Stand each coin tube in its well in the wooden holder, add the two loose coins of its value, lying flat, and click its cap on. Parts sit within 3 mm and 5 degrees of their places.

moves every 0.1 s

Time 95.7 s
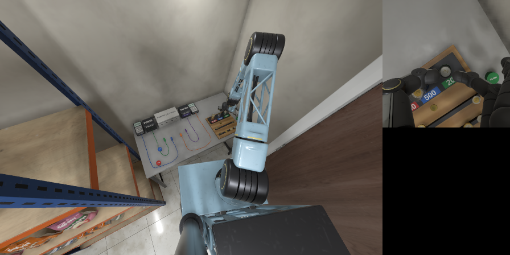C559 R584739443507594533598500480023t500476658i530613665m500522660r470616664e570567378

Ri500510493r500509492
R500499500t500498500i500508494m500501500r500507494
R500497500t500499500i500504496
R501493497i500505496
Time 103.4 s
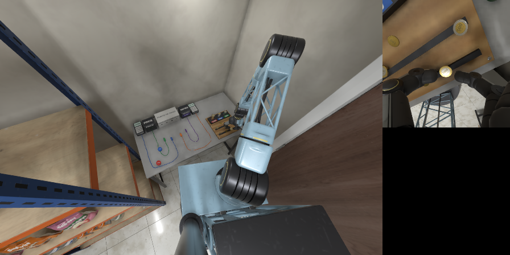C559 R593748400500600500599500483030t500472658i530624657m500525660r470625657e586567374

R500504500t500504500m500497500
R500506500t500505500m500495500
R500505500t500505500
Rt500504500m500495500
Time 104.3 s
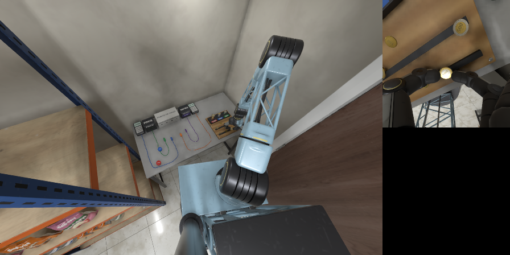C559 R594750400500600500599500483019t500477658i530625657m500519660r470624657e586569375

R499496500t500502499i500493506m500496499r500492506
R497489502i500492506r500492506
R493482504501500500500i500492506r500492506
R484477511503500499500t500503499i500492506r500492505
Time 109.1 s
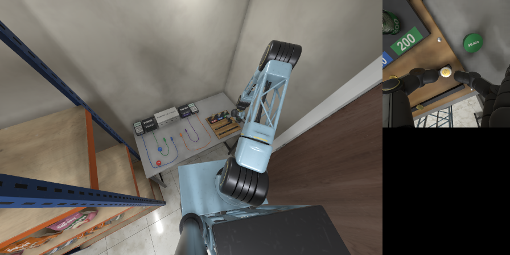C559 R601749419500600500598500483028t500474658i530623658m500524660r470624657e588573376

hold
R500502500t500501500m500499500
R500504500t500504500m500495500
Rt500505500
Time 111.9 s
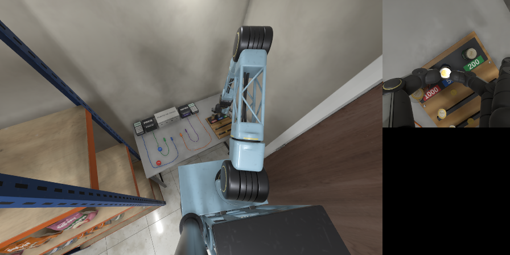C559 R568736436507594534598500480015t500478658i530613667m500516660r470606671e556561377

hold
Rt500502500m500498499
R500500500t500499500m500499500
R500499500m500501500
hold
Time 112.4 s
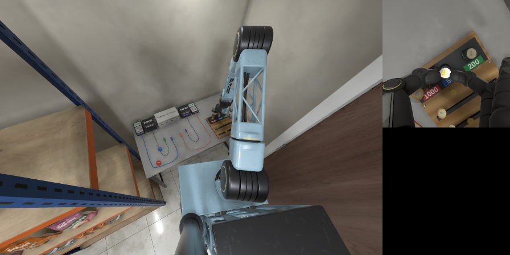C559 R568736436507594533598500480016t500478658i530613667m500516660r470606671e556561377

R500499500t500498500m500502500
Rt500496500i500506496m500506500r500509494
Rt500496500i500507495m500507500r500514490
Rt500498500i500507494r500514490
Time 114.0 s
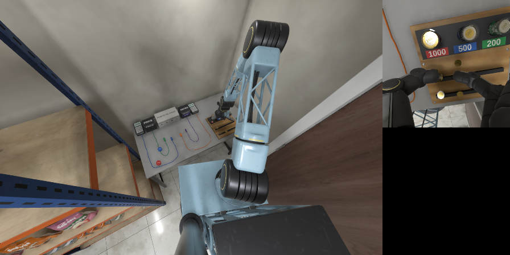C559 R562737413498600510596499527026t500475658i530625657m500523660r470622659e564557374

R493523472491483497500e493517512
R495520480494490498500e494517511
R498516489
R499510496
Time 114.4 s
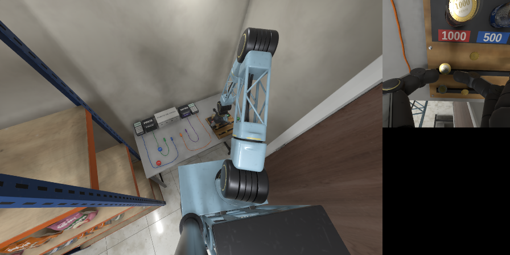C559 R560746404500600500590500543026t500475658i530625657m500523660r470622659e562564378

R499505498
hold
hold
hold
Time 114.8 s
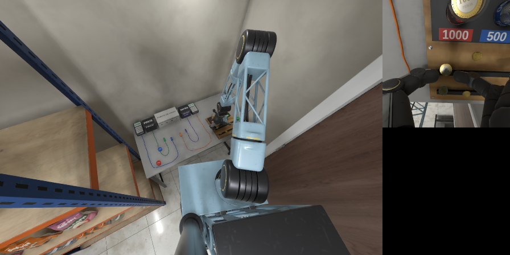C559 R560747403500600500591500542026t500475658i530625657m500523660r470622659e561565379

R500503501
R500507501
R500509500
R500507500
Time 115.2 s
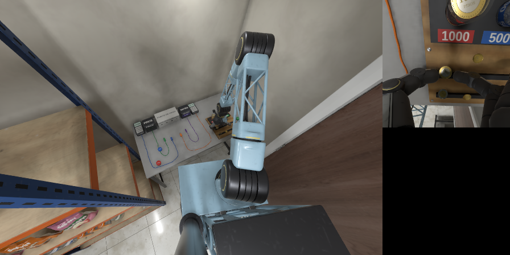C559 R560749404500600500591500542026t500475658i530625657m500523660r470622659e561567380

R500504499
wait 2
R500500500
hold
Rt500503500m500497500r500503498
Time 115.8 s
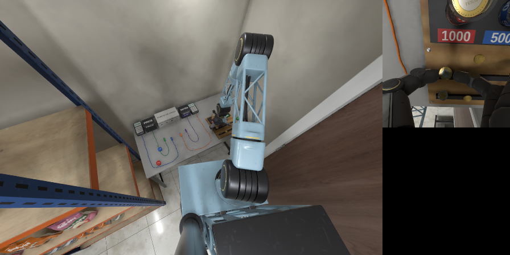C559 R560750404500600500591500542025t500475658i530625657m500523660r470622659e561568380

Rt500505500m500496500
Rm500496500
Rt500504500m500496500
Rt500498500m500500501
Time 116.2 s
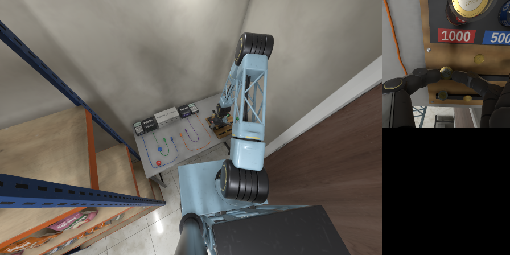C559 R560750404500600500591500542019t500478658i530625657m500520660r470624657e561568380

Rt500500499i500497502m500497499r500497502
R500499500i500493506m500496498r500493506
R500497500t500502499i500493506m500496498r500492506
R500491500i500492506r500493505
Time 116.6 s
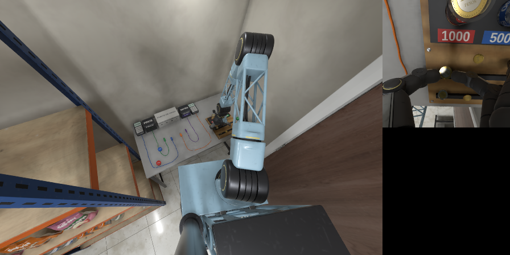C559 R560750404500600500591500542019t500477658i530619661m500519660r470619661e561568380

R500483501t500503499i500492506r500492506
R498472506501500501500i500492506
R495462514502499501500i500492505r500495504
R492461526503499501500i500494504r500493504
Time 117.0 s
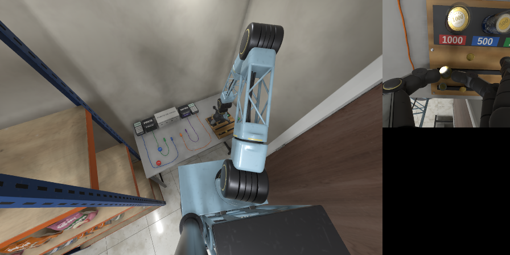C559 R559737407500600502590500543019t500477658i530608669m500519660r470611668e562559375

R487468538503499502500
R486479543503500502500
R487488541502500502500
R489497532502499501500
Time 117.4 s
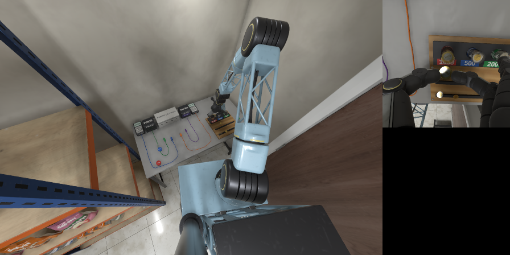C559 R554729424497600505590500543019t500477658i530607670m500519660r470606670e563555373

R492505522
R495509512i500499501r500500501
R498509505
R500506501
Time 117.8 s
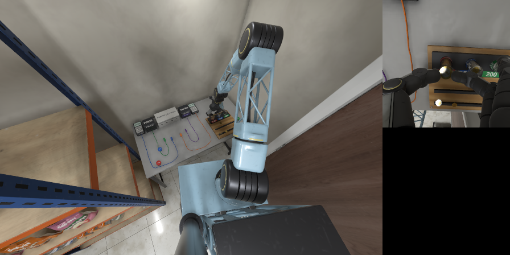C559 R552732428497600506590500544019t500477658i530606671m500519660r470606671e562559375

Ri500500499
hold
hold
Rt500501499i500501500m500498499
R500499500t500500499i500500501m500499500
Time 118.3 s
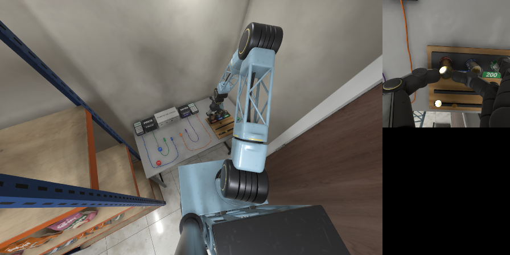C559 R552733428497600507590500544019t500477658i530606670m500519660r470606671e562559376

R500498500t500499500m500501500
hold
Rt500498500m500502500
Rt500495500i500509494m500505500r500509494
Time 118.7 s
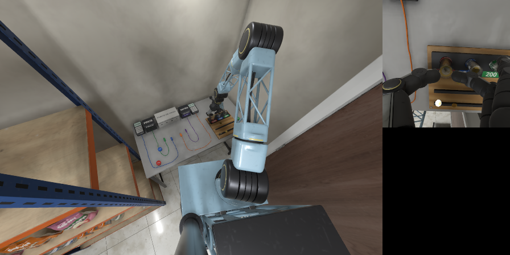C559 R552732428497600507590500544020t500477658i530606671m500520660r470606671e562559375

Ri500512491m500505500r500514490
Rt500497500i500512491r500514490
Ri500511491r500511491
R500499500t500503500i500509493m500499500r500507494
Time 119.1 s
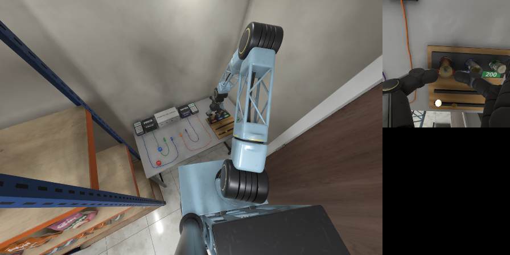C559 R552732428497600507590500544029t500473658i530617663m500525660r470619662e562559375

R500497500t500505499i500502499m500495498r500500499
R502497495t500503500i500503498m500497500r500503498
R505499487i500500499m500498500r500501500
R509503475499501500500t500499501i500502498m500500501r500503498
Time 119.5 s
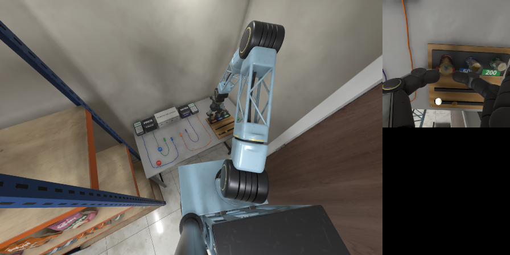C559 R553731426497600507590500544022t500476657i530623659m500522659r470624657e562557374

R513508464t500499500i500501499m500499500r500499500
R516512455498501499500t500500501i500503497m500500501r500500499
R518514451497501498500i500504496r500501499
R517514451496501498500
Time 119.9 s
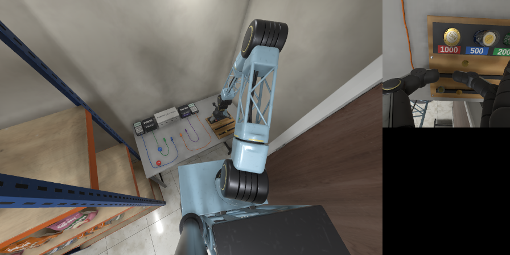C559 R559736410498600504590500543023t500476658i530621660m500522660r470624657e563556373

R517515453
R515516459497501499500
R512517466t500500499
R507516478
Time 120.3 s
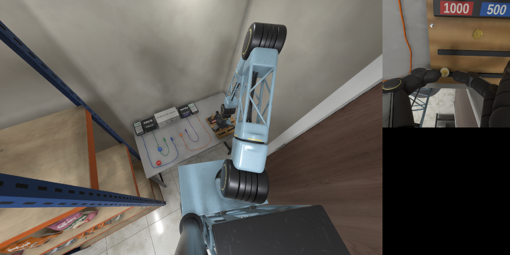C559 R565742393500600501591500542023t500476658i530621660m500522661r470625657e564559375

R504514487
R502510495
hold
R500501500
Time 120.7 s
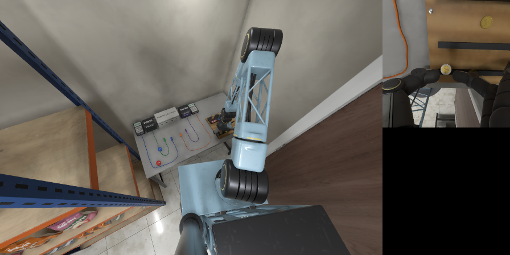C559 R566747389500600500591500542023t500476658i530621660m500522661r470625657e565563377

hold
hold
R500504501
R500507501
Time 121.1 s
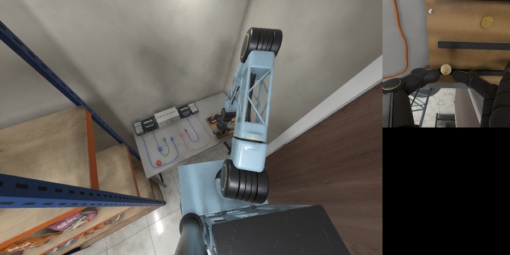C559 R566747389500600500591500542023t500476658i530621660m500522661r470625657e565563377

R500509501
R500508500
R500505499
hold
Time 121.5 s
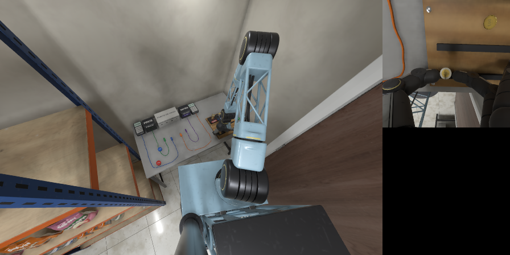C559 R566750389500600500591500542023t500476658i530621660m500522660r470625657e565566379

hold
Rt500501500i500504496m500498500
Rt500505500m500495500
Rm500495500
Ri500504496m500495500
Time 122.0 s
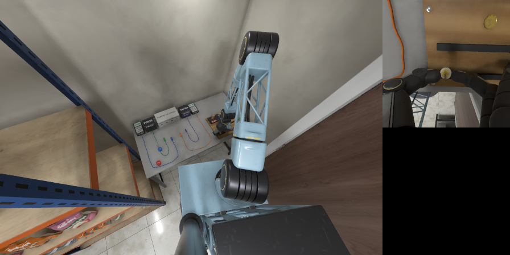C559 R566750389500600500591500542016t500479658i530620661m500518660r470625657e565566379

Rt500499500m500498500
Rt500500499i500503497m500497498r500498502
Rt500501498i500499500m500496497r500494505
R500499500t500503499i500498502m500496498r500493506
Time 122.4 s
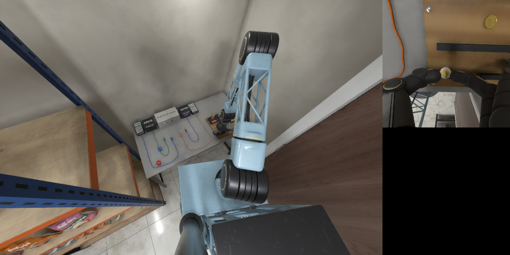C559 R566750389500600500591500542016t500478658i530618662m500517660r470623658e565566379

R500495501i500498502r500493506
R500488503i500499501r500492506
R501482508500501500500i500499501
R501478519501505500500r500496503
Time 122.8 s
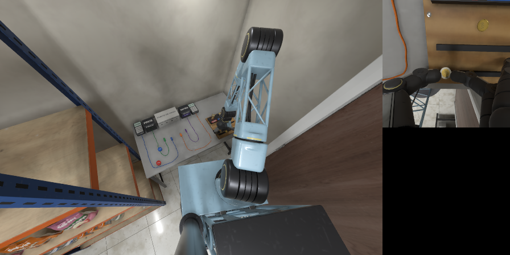C559 R567745391500600500591500540016t500479658i530615665m500517660r470613667e565562377

R501476532503509501500i500499501r500496503
R501478542505513502500
R502481546506516502500e511491492
R502484547506517502500r500499500
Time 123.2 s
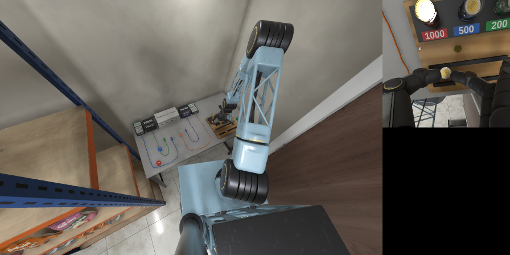C559 R567737406499600506597500525016t500479658i530614666m500517660r470610669e568556373

R502485547506517501500
R502486547506517501500
R501488546506516500500r500497502
R501494542505512500500
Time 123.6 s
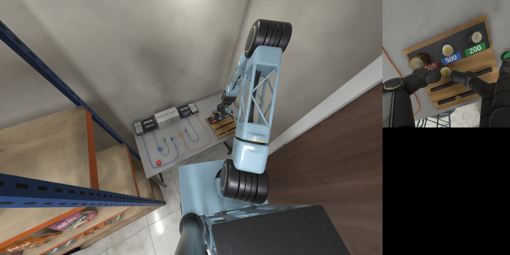C559 R568731427500599515600500499016t500479658i530614666m500517660r470608669e566556373

R501501536503508500500
R501508523502504500500
R501512512
R500512504
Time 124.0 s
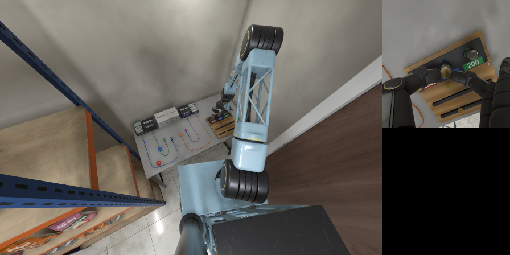C559 R568734436501599517600500494016t500479658i530614666m500517660r470606671e564560376

R500509501
R500504500
hold
hold
hold
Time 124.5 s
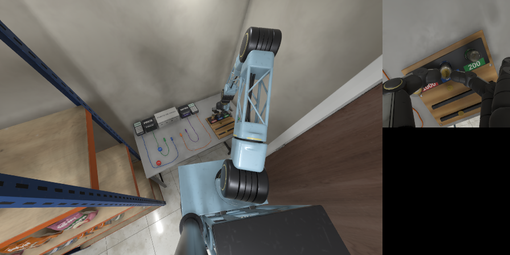C559 R568736436501598517600500494016t500479658i530614666m500517660r470606671e564562377

Rt500502499m500497499
R500499500t500501500m500499500
R500498500t500499500m500501500
hold
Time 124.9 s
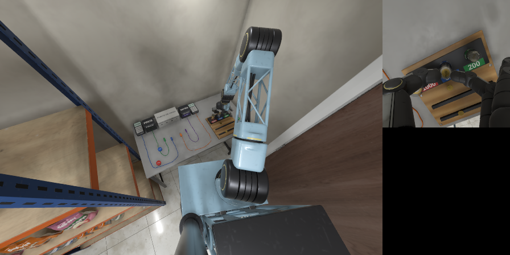C559 R568735436501598517600500494016t500478658i530614666m500518660r470606671e564562377

Rt500498500m500502500
Rt500496500i500505496m500504500r500508495
Rt500496500i500507495m500506500r500513491
Ri500509492r500513490
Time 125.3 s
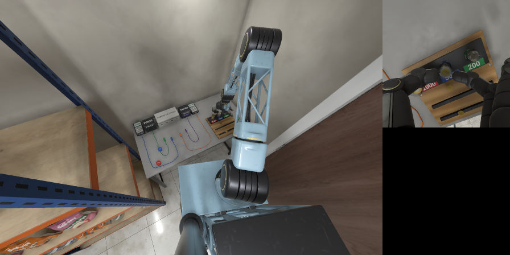C559 R568735436501598517600500494024t500475658i530617663m500522660r470615665e564562377

Ri500506495r500510492
R500499500i500506495m500501500r500507494
R500497500t500496500m500503500r500505496
R499494498t500493500m500507500
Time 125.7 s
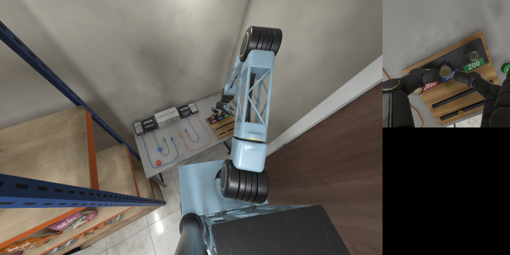C559 R568735436501598517600500494029t500473658i530624658m500525660r470624658e564562377

R495488495t500492500m500508499
R487486489m500506500
R475488478m500503500
R464494470500499499500
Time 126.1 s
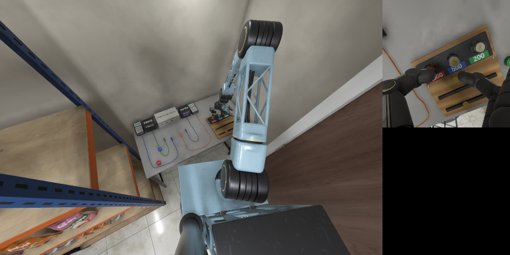C559 R563730432501598517600500494042t500467658i530624657m500532660r470625657e559556374

R458501464501497499500
R456504463502494500500
R457506462502492500500
R457506462502491500500
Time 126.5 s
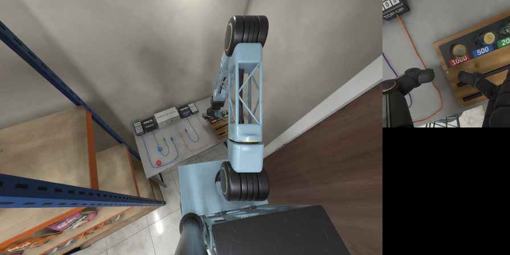C559 R546731417500598520600500501043t500466658i530624657m500532660r470624657e546552372

R456506462503490500500
R456506462503490500500e460500496
R457506462503489500500
R456506462503489500500
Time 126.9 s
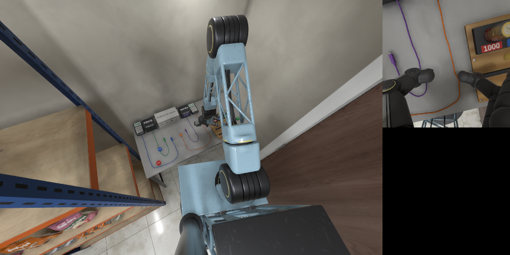C559 R526734400497597525598499517043t500466658i530624657m500532660r470624657e530552371

R456506462503489500500
R457506462503489501500
R457506462504489501500e457508493
R457506462504488501500e455510491
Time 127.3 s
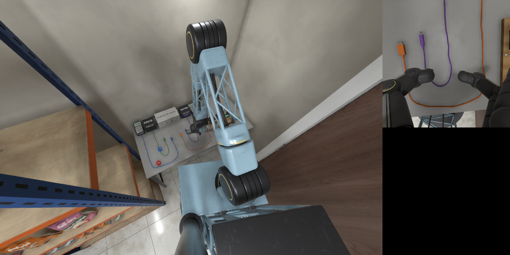C559 R508737385492595529595498533043t500466658i530624657m500532660r470624657e512555368

R456506462503488501500e454511488
R457506463503488502500e456512487
R458506463503489502500e456513486
R457506462504489502500e456514484
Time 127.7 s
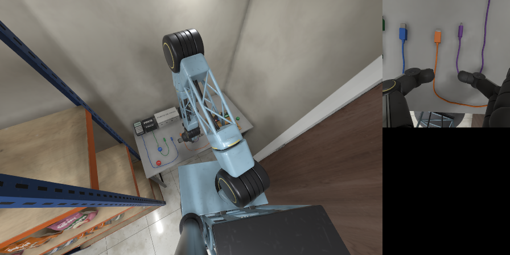C559 R490739370485594531588498548043t500466658i530624657m500532660r470624657e493559363

R457506462503489502500e456514481
R457507462503489502500e457514479
R457506463503489502500
R457506462503489502500
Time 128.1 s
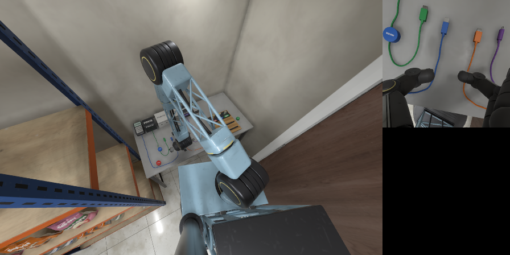C559 R472741354478592533580497561043t500466658i530624657m500532660r470624657e476564354

R457506462503490502500
R457506463503490502500e460511468
R457506463502491502500e462510465
R457506463502492502500
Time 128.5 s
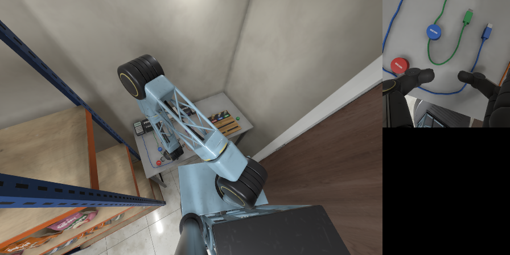C559 R454744339472590532571497570043t500466658i530624657m500532660r470624657e460569341

R458506465501494501500
R462507467
R467507471500499501500
R475507477
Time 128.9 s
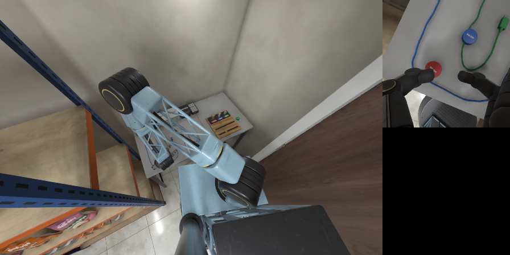C559 R441746328470590532568497573043t500466658i530624657m500532660r470624657e449572328

R482508485
R490507492
R496504497
R499501499
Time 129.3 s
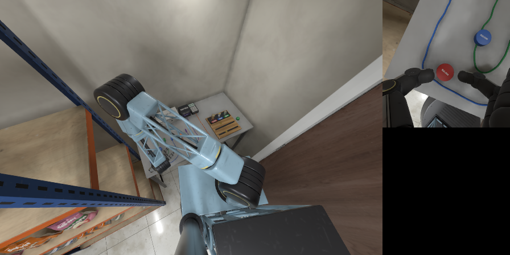C559 R435749323469590532568497573043t500466658i530624657m500532660r470624657e445575324

hold
hold
R500503501e497502496
R499506501e496505497
R499508501e496508499
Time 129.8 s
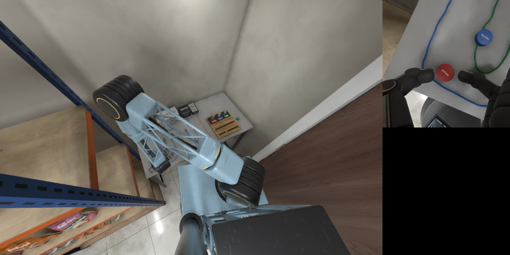C559 R435750323469590532568497573043t500466658i530624657m500532660r470624657e444576323

R500507501e497508502
R500505500e497505500
Re499502501
hold
